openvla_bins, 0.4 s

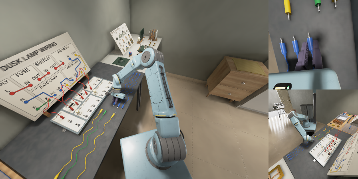R -164 102 775, -22 95 24, -93 -27 24, 11. Base. Camera 676, 0 -65 -76

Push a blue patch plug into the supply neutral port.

109 136 84 174 136 111 0 128 128 128
